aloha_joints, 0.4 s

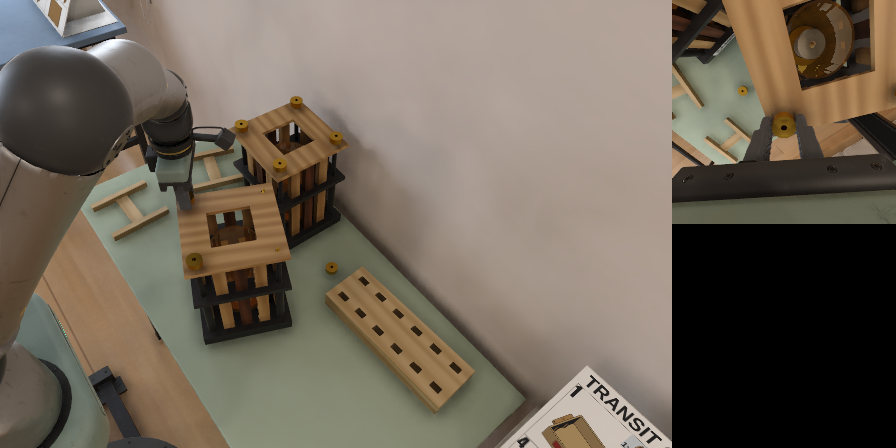R joints 24 34 63 121 -40 50 -84, 417 188 277, 0 0 -100, -56 -83 0, 26. Torso joints 592. Base. Camera 214 -435 985, 42 46 -78, 78 -62 6
[0.421, 0.585, 1.092, 2.105, -0.696, 0.871, -1.466, 0.24, 0.592, 0.000, 0.000, 0.000]

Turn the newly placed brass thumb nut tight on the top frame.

[0.278, 0.478, 0.891, 2.103, -0.525, 0.795, -0.734, 0.16, 0.592, 0.000, 0.000, 0.001]
